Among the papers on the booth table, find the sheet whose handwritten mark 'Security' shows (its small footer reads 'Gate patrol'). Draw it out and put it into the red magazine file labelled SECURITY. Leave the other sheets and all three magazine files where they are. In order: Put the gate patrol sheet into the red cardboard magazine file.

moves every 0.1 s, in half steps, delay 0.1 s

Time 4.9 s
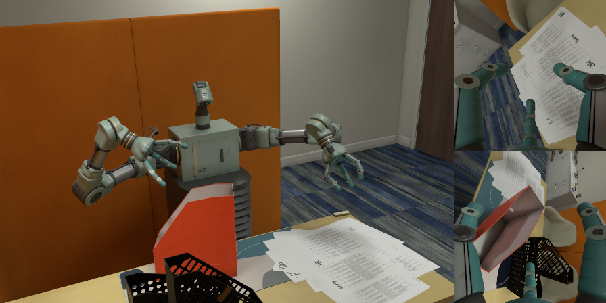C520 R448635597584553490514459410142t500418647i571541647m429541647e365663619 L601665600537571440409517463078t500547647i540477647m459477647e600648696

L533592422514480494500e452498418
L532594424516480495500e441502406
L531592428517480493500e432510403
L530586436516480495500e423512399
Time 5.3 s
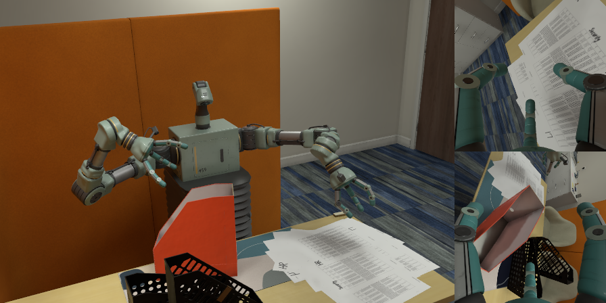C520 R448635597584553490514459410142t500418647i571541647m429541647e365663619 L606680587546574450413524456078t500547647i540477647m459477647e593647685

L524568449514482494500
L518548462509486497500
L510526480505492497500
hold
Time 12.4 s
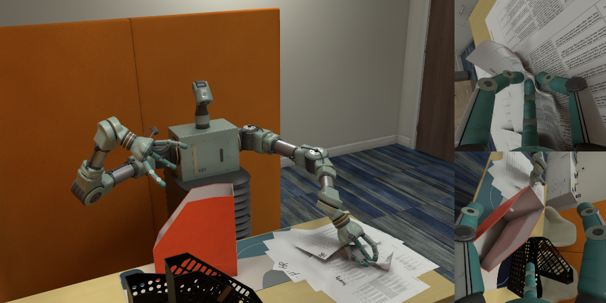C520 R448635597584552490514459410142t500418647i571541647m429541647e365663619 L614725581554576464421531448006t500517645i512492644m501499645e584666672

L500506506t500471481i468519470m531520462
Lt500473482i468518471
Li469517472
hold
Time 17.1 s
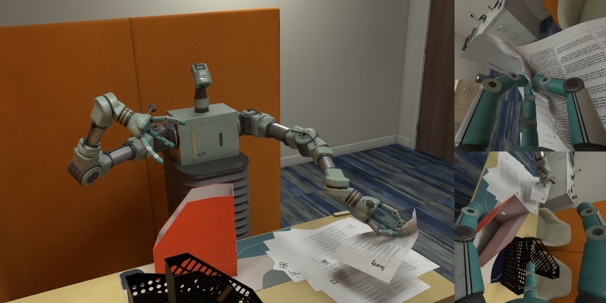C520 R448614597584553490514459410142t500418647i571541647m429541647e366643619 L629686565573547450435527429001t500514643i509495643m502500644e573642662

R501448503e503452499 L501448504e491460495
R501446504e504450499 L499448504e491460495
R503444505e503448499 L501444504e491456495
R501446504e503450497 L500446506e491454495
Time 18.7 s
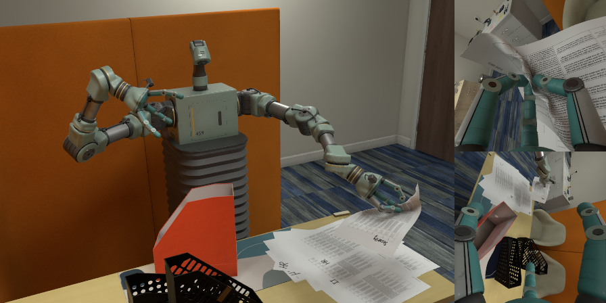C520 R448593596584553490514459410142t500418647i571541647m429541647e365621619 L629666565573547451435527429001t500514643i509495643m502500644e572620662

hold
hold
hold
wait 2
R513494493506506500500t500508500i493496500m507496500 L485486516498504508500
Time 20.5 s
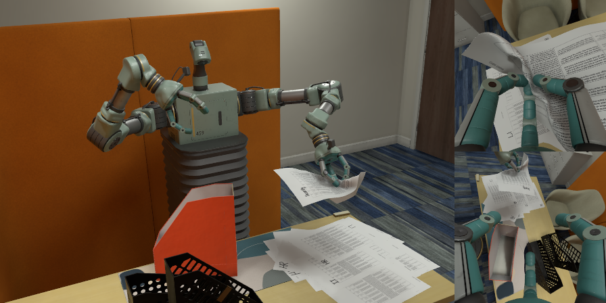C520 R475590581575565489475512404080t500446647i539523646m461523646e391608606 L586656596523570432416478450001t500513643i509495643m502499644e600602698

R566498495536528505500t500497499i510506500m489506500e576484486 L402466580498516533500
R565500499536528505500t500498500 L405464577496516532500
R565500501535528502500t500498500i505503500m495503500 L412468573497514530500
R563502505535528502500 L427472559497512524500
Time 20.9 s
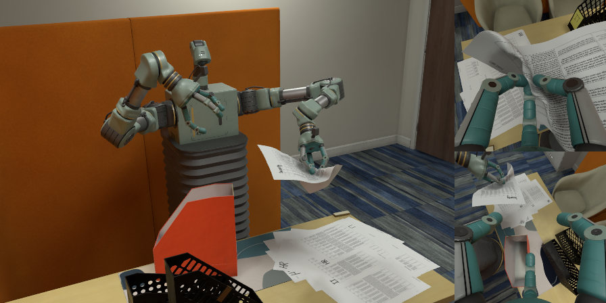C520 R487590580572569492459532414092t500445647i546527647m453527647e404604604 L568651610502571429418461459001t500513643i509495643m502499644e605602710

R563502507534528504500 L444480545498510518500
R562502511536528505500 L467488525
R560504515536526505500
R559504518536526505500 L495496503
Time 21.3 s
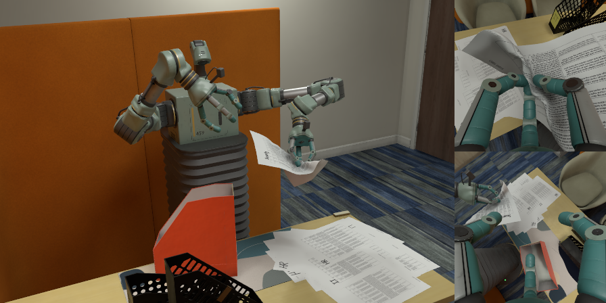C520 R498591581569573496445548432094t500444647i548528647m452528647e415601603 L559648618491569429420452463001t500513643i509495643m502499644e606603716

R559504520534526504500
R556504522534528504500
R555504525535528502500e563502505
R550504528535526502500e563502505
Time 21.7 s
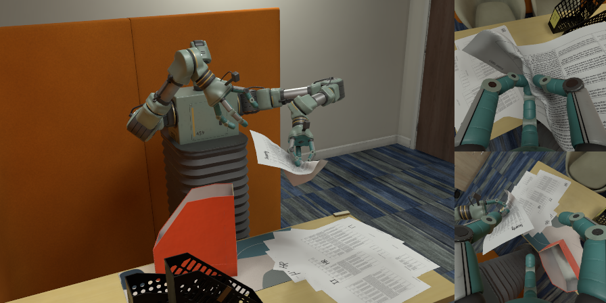C520 R511592585566575502433560457094t500444647i548528647m452528647e428599604 L559648617491569429420452463001t500513643i509495643m502499644e606603716

R546504527532524504500
R537504522526520504500
R528502517520516502500
R514500510
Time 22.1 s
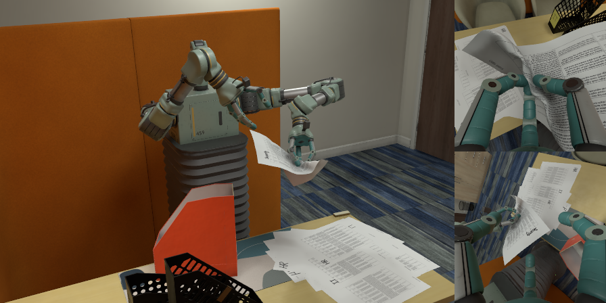C520 R518594588565576506427564476094t500444647i548528647m452528647e435600605 L559648618491569429420452463001t500513643i509495643m502499644e606603716

R503498505
hold
R497498501500500500500
R497498501
hold
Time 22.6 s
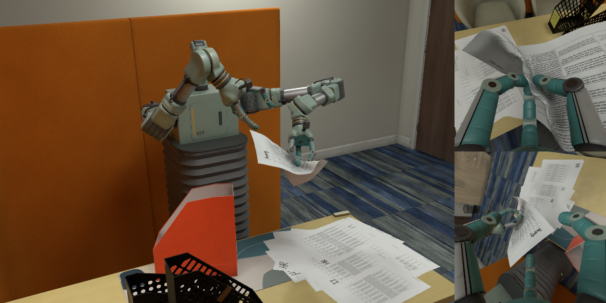C520 R519594589565576507426565480094t500444647i548528647m452528647e437600605 L559648618491569429420452463001t500513643i509495643m502499644e606603716

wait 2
R495496503
R492494504 L496496499
R492494504
hold
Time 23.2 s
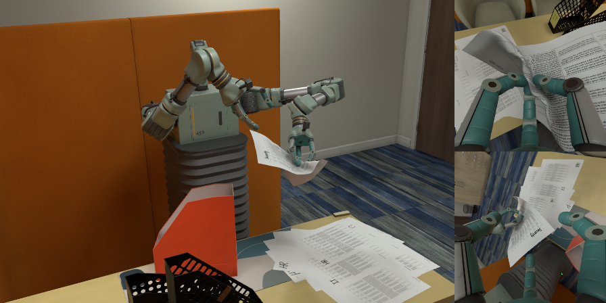C520 R519594589565576507426565480094t500444647i548528647m452528647e437600605 L559648617491569429420452463001t500513643i509495643m502499644e606603716

hold
hold
R488510513504504495500
R478524525508510488500
R465542537512518481500
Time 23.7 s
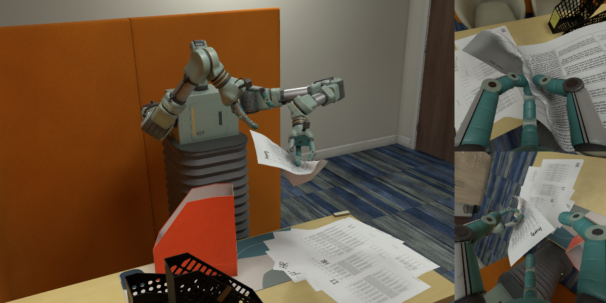C520 R519594590565576507427565481094t500444647i548528647m452528647e436600605 L559648617491569429420452463001t500513643i509495643m502499644e606603715

R457552545513522477500
R450560552517524474500e466640496
R449564555517524472500
R451570562517524472500
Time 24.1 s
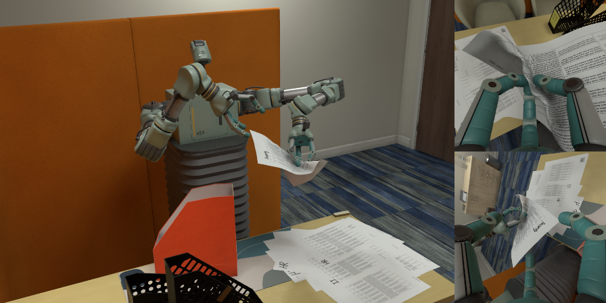C520 R513602597575566504434575495094t500444647i548528647m452528647e429621602 L559648617491570429420452463001t500513643i509495643m502499644e606603715

R455572565516522476500
R468552549512516483500
R483526526
hold
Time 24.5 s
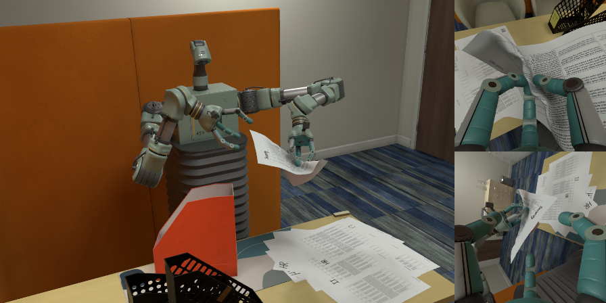C520 R505614607585553498448584511094t500444647i548528647m452528647e424645606 L559648617491570429420452463001t500513643i509495643m502499644e606603715

R499498502
hold
hold
hold
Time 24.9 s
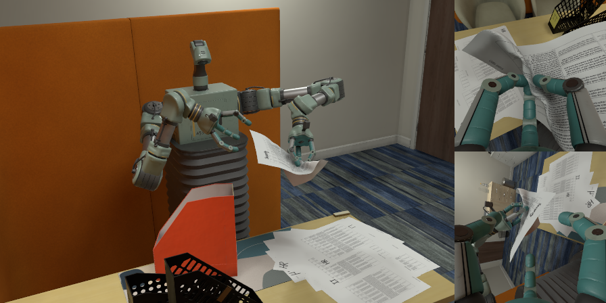C520 R505615607585552498448585512094t500444647i548528647m452528647e423647607 L559648617491570429420452463001t500513643i509495643m502499644e606603715

R486526525504506493500t500505500i496498500m504497500
R482552545508512488500e494584534
R497562549509512486500t500505500i496498500e504594541
R524548539505508491500t500504500i496498500m504498500e514562529
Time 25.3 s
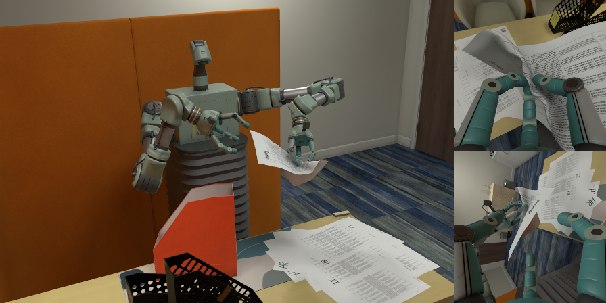C520 R504619611587550496452586516089t500448647i545526647m455526647e422653609 L559648617491570429420452463001t500513643i509495643m502499644e606603715

R549534526t500504500i496497500m504498500e520530517
R559528518t500504500i496497500m504498500e524516510
R562526515t500505500i496497500m504498500e523508507
R560526515t500505500i496498500m504498500e524506505
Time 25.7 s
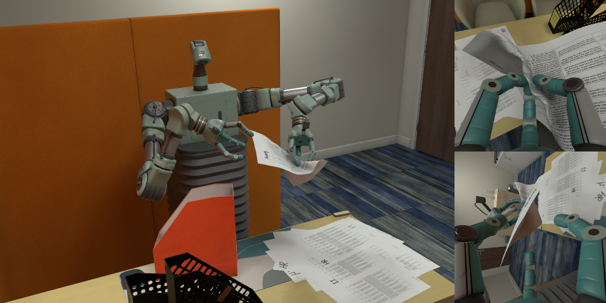C520 R510627616588546494456587519079t500453647i541524647m459524647e425661613 L559648617491569429420452463001t500513643i509495643m502499644e606603715

R554522515t500505500i496498500m504497500e518502503
R546516512t500505500i495498500m504497500e515500500
R529508509t500505500i495497500m504497500e509496499
Rt500505500i495497500m505498500
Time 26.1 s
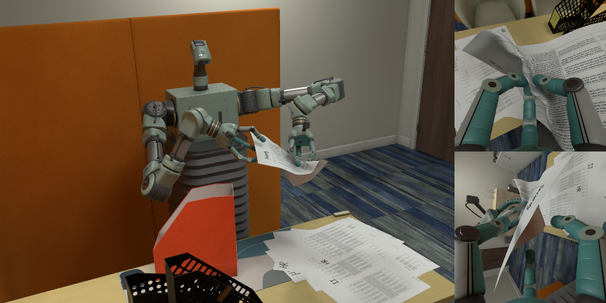C520 R521631618588546494455587519068t500459647i537521647m463521647e429661614 L559648617491569429420452463001t500513643i509495643m502499644e606603715

R499496502t500505500i495497500m505498500
R497494501t500505500i495497500m505498500
R497492501t500505500i495497500m505497500
Rt500505500i495497500m505497500
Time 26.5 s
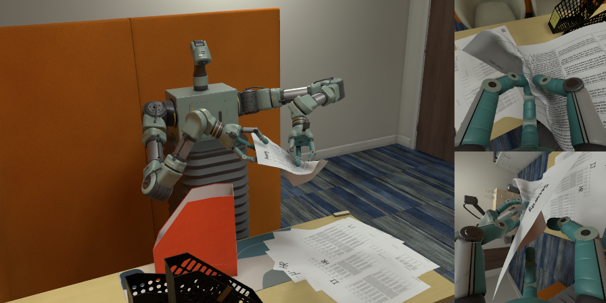C520 R523632618588546494455587519056t500465647i531518647m468519647e430660613 L559648617491570429420452463001t500513643i509495643m502499644e606603715

R500494500t500505500i495497500m505497500
Rt500505500i495497500m505497500
R500494500t500505500i495497500m505497500
Rt500505500i495497500m505497500
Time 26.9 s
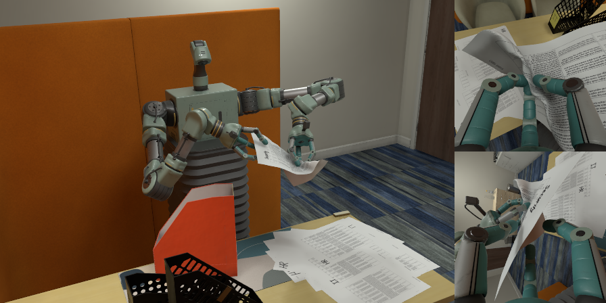C520 R523631618588546494455587519043t500471647i525515647m474515647e430660613 L559648617491569429420452463001t500513643i509495643m502499644e606603715

R497494501t500505500i495497500m505497500
Rt500505500i495497500m505497500
R497494501t500505500i495497500m505497500
Rt500505500i495497500m505497500
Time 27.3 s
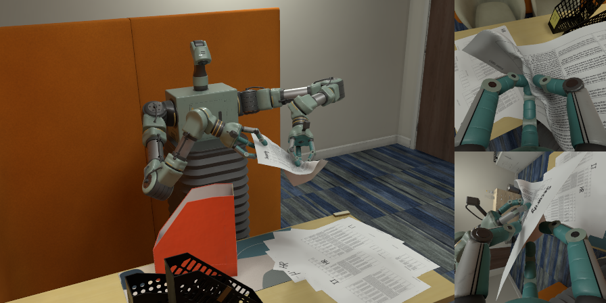C520 R523631618588546494455587519030t500477647i520511647m479512647e430659613 L559648617491569429420452463001t500513643i509495643m502499644e606603715

R499494502t500505500i495497500m505497500
Rt500505500i495497500m505497500
R500494500t500505500i495497500m505497500
R498494499t500505500i495497500m505497500
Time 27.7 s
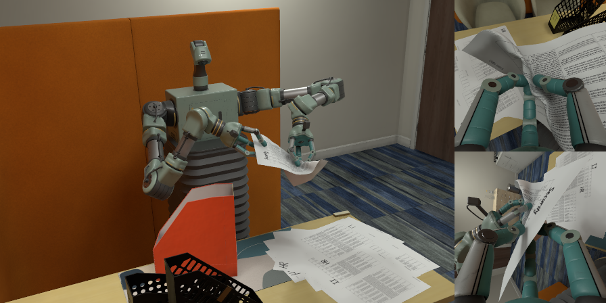C520 R524630618588546494455587519018t500483647i514508647m485509647e431659613 L559648617491569429420452463001t500513643i509495643m502499644e606603715

Rt500505500i495497500m505497500
R497494501t500505500i494497500m505497500
R497494501t500505500i494497499m505497499
Rt500505500i494497499m506497499
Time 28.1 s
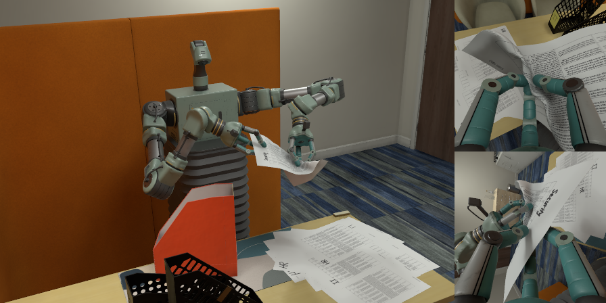C520 R524630618588546494455587519005t500489647i509505647m490506647e431658612 L559648617491569429420452463001t500513643i509495643m502499644e606603715

R497496501t500506499i494496499m506496499
R497496501i493495499
Rt500502499i497497498m507495499
Rt500510495i488492493m511493494
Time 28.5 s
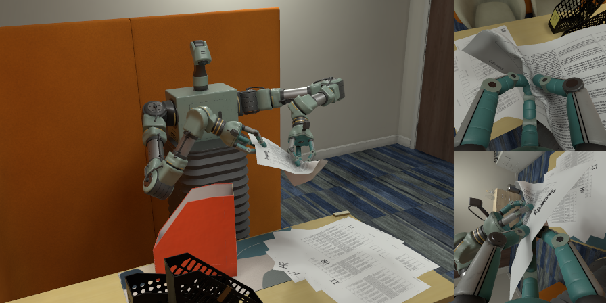C520 R524629618588546494455587519002t500490649i507505649m493505649e431658612 L559648617491569429420452463001t500513643i509495643m502499644e606603715

Rt500524486i472483478m526484479
Rt500535475i461477460m536477461
Rt500538471i458475453m538475455
hold
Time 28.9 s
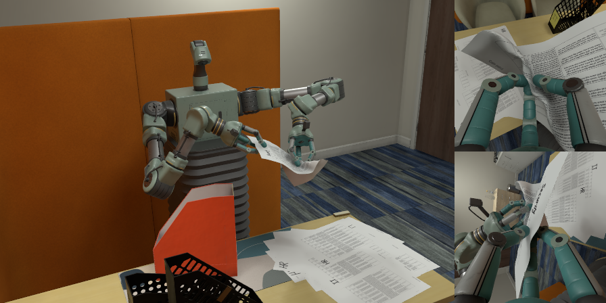C520 R524629618588546494455587519000t500491648i506505649m496505648e431658612 L559648617491569429420452463001t500513643i509495643m502499644e606603715

hold
hold
hold
Lt500476484i470517474m531519465
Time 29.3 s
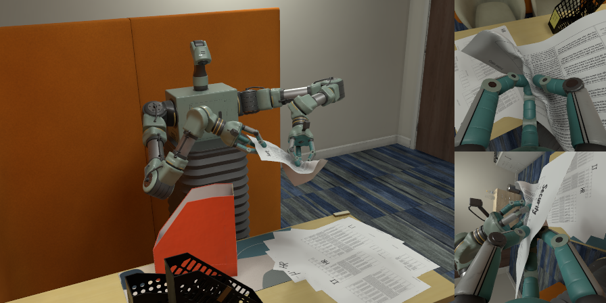C520 R524629618588546494455587519000t500491648i506505649m496505648e431658612 L559648617491569429420452463001t500513643i509495643m502499644e606603715

Lt500492494i485508489m513509485
Lt500523504i517490504m481491502
Lt500539504i539477504m451474503
Lt500545503i540477504m449471504
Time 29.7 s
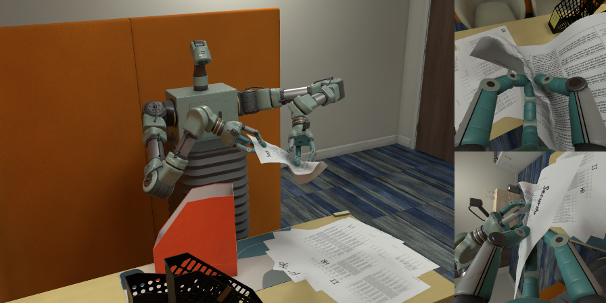C520 R524629618588546494455587519000t500491648i506505649m496505648e431658612 L559648617491569429420452463013t500522645i514492644m496498643e606603715

Lt500529500m460477501
Lt500511499m482490498
Rm537476457 Lm494497499
L501496504
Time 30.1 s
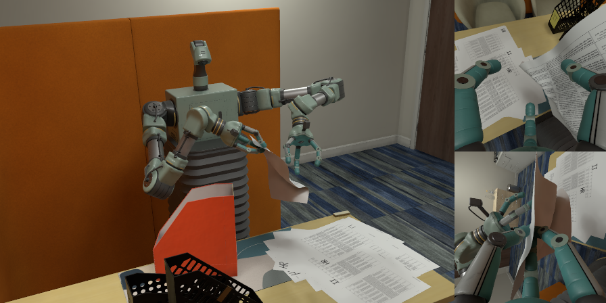C520 R524629618588546494455587519000t500491648i506505649m497505648e431658612 L559648617491569429420452463100t500559647i549471647m450471647e606603715

L513488519
R496492501502502501500 L529476534499500502500
R489472501505506506500 L549464551498502508500
R483446501507514511500e498422466 L556462557496506513500
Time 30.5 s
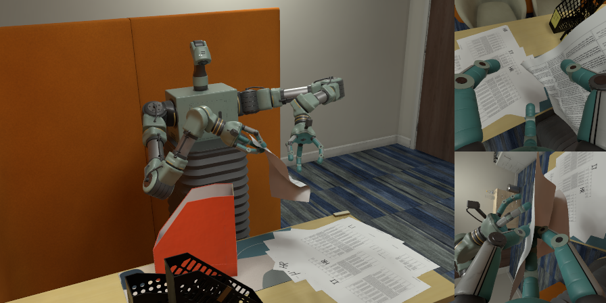C520 R524629618588547494455587520000t500491648i506505649m497505648e431658612 L562646621491569429421451463100t500558646i550471647m449471647e607603719

R475420499509520518500e492372451 L548470548491512522500
R470406497512526523500e488336452 L532482533489518530500
R473410494513530525500e496334465 L521488519485518535500
R479420493515532526500 L516490515484518537500
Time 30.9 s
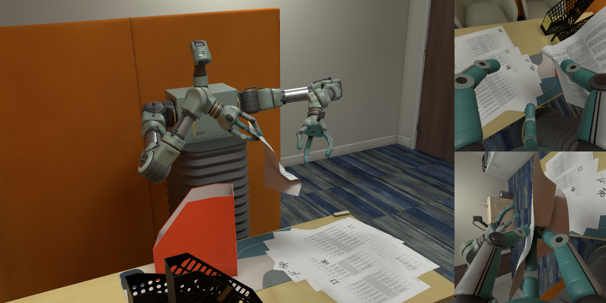C520 R520616617581557487449580531000t500491648i506505649m496505648e430639605 L570641628475563427426439472100t500558646i550471647m449471647e609607736

R487434496514532528500 L516490515484518537500
R490438499514532528500e511364504 L517490518487520536500
R490440499514532528500 L517490518487520536500
R490442497515532526500 L516490517484520537500
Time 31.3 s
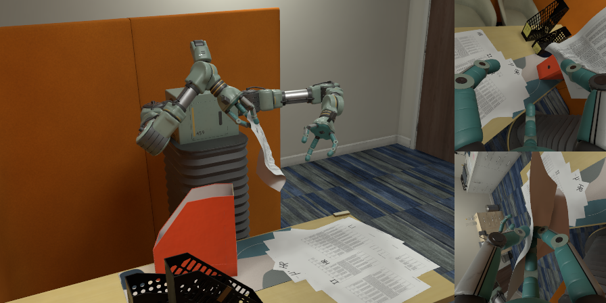C520 R517605616567571477445568548000t500491648i506505649m496504648e432612603 L573639631454549426439422486100t500558646i550471647m449471647e609613744

R490442497515532526500 L514488517484518537500
R491442495515532526500e517386534 L514488515484518537500
R491442495514532528500 L514488515484520537500
R490442497514532528500 L514488515484520537500
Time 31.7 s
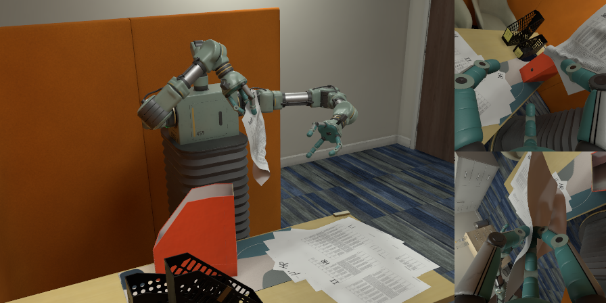C520 R516595615549583473446553565000t500491648i506505649m496504647e435591607 L576638634437530428458409499100t500558646i550471647m449471647e609618747

R492442498515530526500 L514490517485518535500
R492442498515530526500e527402561 L512490514486516531500e500516479
R491444495513532525500 L509492511488514526500
R487444494513532527500 L504492508492510519500
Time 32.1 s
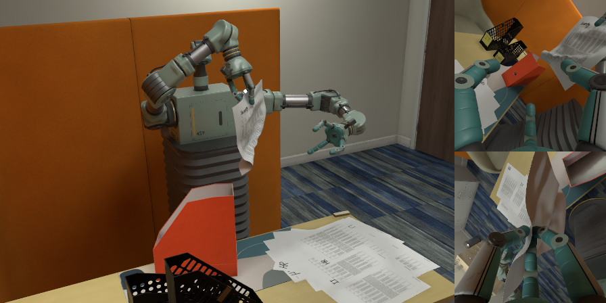C520 R514586614529592474452537579000t500491648i506505649m496504647e438572616 L579636636425509434479403511100t500558646i550471647m449471647e609622745

R473452487513532527500 L500494506495506511500
R453462477515532526500e516434564
R421478463514530523500e485448541
R398490452512528523500e465460527
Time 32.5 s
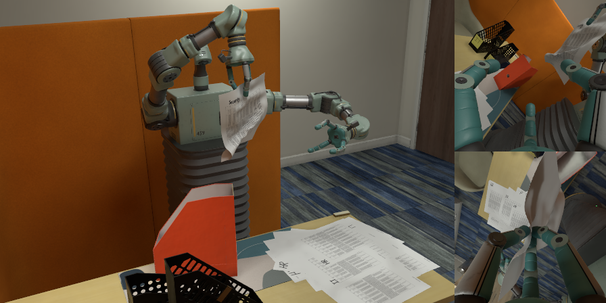C520 R509578611509597479464523590000t500491648i506505649m496504647e443557629 L580635637423501436486402515100t500558646i550471647m449471647e609623743

R383500445512528523500e457468518
R381504444512526523500e462470522
R384504447512526523500e470474522
R386502448512526523500
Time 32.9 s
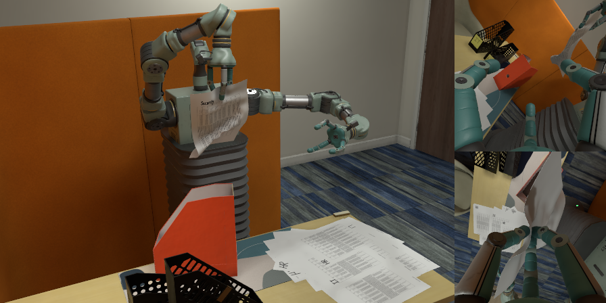C520 R489578601492599486477512597000t500491648i506505648m496504647e434550633 L579635637423502437486402515100t500558646i550471647m449471647e609623743

R390504449512526521500i459475454
R397504453511524520500
R416504461508518515500
R437502472507514513500
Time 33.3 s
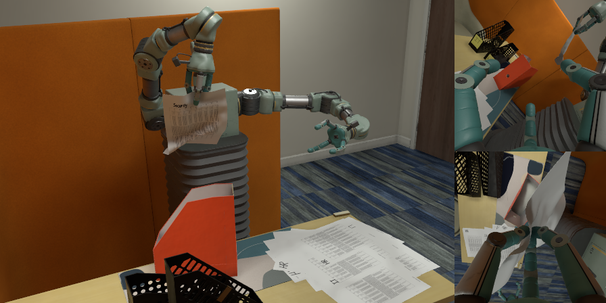C520 R470579593478598496492502600000t500491648i506505648m496504647e430547636 L580635637423502437486402515100t500558646i550471647m449471647e609623743

R464500487
hold
R495498503
hold
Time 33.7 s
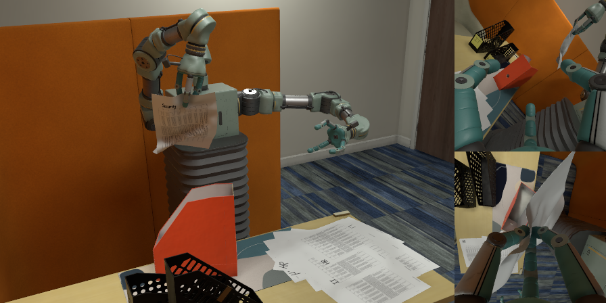C520 R464579590475597499496500600000t500491648i506505648m496504647e430547636 L580635637423502437486402515100t500558646i550471647m449471647e609623743

hold
hold
hold
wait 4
R496506501492504500500
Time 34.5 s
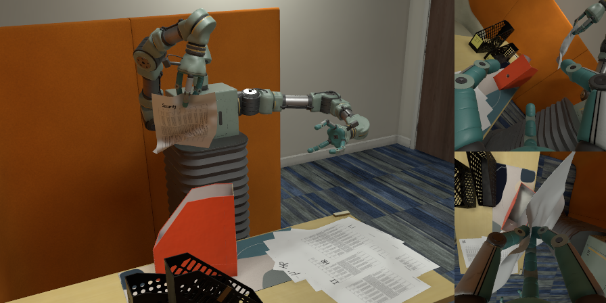C520 R464579590474597499496500600000t500491648i505505648m496504647e431547636 L580635637423502437486402515100t500558646i550471647m449471647e609623743

R496514501486508498500
R496522499476514495500
R495526496471516491500
R497526497466518489500
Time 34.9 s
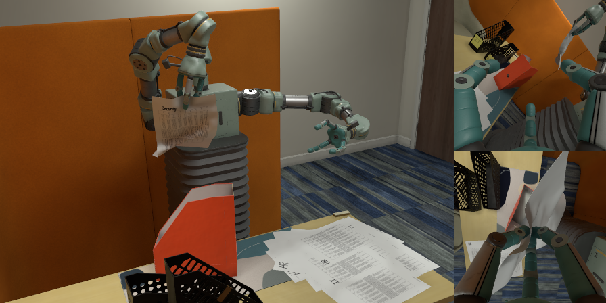C520 R464581589475597493500507600000t500491648i505505648m496504647e425548634 L580635637423502437486402515100t500558646i550471647m449471647e609623743

R497528497464520489500
R499526497466520489500
R499526497468518490500
R499520497473514492500
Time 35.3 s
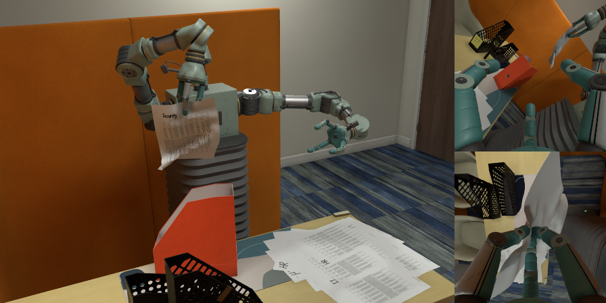C520 R464586588479595475512528595000t500491648i505505648m496504647e414552629 L579635637423502437486402515100t500558646i550471647m449471647e609623743

R499514497479512493500
hold
R496502501
hold
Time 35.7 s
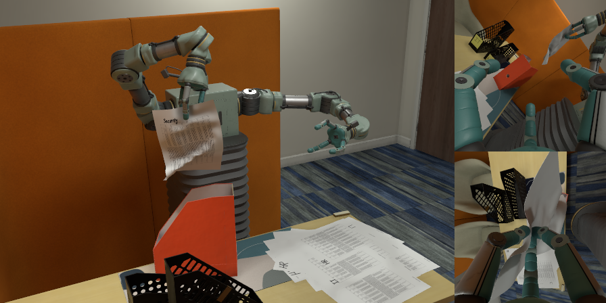C520 R465590587480591464521540589000t500491648i505505648m496504647e410555626 L580635637423502437486402515100t500558646i550471647m449471647e609623743

hold
hold
hold
hold
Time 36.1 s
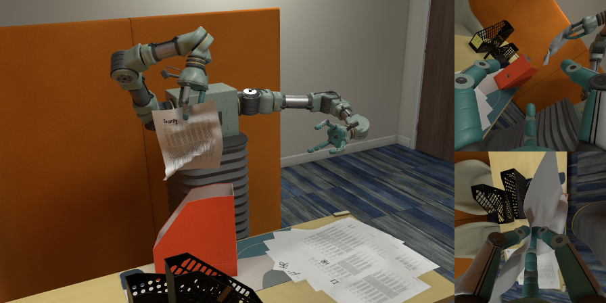C520 R464590587480591464521540589000t500491648i505505648m496504647e410555626 L580635637423502437486402515100t500558646i550471647m449471647e609623743

R495502482500508500500
R493504460500516500500
R491508441499522502500
R492512439500522500500
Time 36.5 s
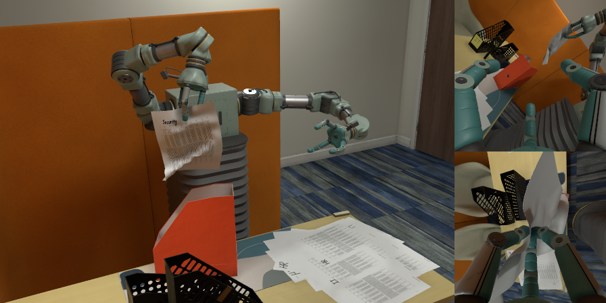C520 R464590584479591465525540588000t500491648i505505648m496504647e412556626 L580635637423502437486402515100t500558646i550471647m449471647e609623743

R492532458500518500500
R492550479498510499500
R492566498e487548462
R494570505
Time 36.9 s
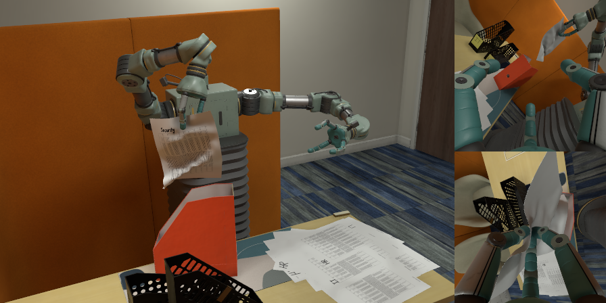C520 R463595575475591468534540585000t500491648i505505648m496504647e415559623 L580635637423502437486402515100t500558646i550471647m449471647e609623743

R495572509
R495572509
R496580511
R497588516
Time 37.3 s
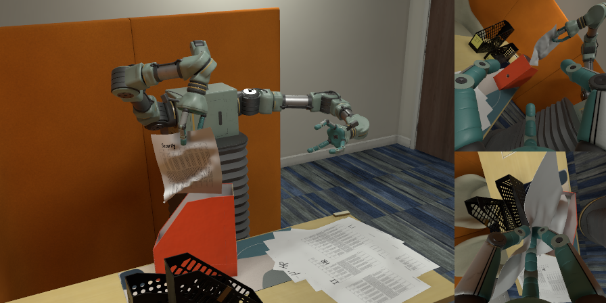C520 R463608576475591467534541585000t500491648i505505648m496504647e411568617 L580635637423502437486402515100t500558646i550471647m449471647e609623743

R497596518
R496600520
R495602522504498499500
R495600524511494499500
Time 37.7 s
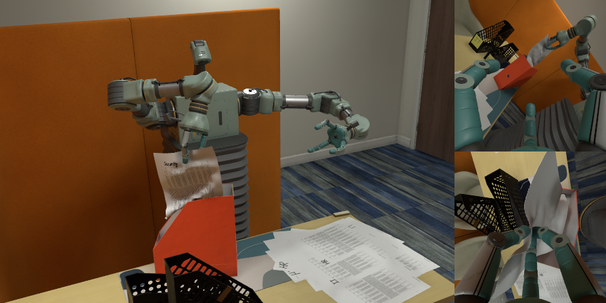C520 R463625579475591467534541585000t500491648i505505648m496504647e408578611 L580635637423502437486402515100t500558646i550471647m449471647e609623743

R497598524517490499500
R497598524519488500500
R497592524519488500500
R498582520517490499500
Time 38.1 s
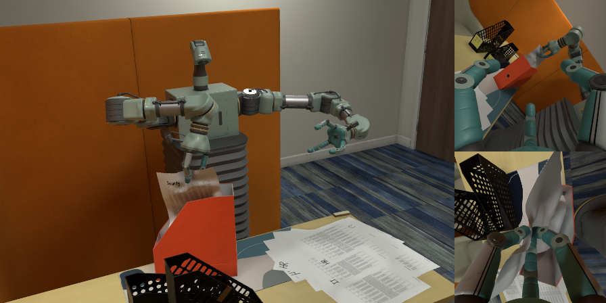C520 R463644583476593473530534589000t500491648i505505648m496504647e406590607 L580635637423502437486402515100t500558646i550471647m449471647e609623743

R497568516511492499500
R497558510
R496550507
R496542505
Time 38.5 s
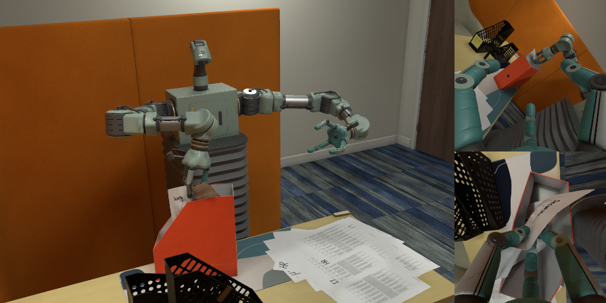C520 R463657586477595479525527593000t500491648i505505648m496504647e406599605 L580635637423502437486402515100t500558646i550471647m449471647e609623743

R497528503
R497512501
hold
hold
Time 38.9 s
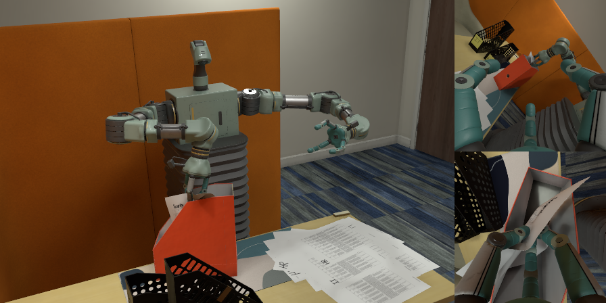C520 R463663586478595479525527593000t500491648i505505648m496504647e405603604 L580635637423502437486402515100t500558646i550471647m449471647e609623743

hold
hold
hold
hold
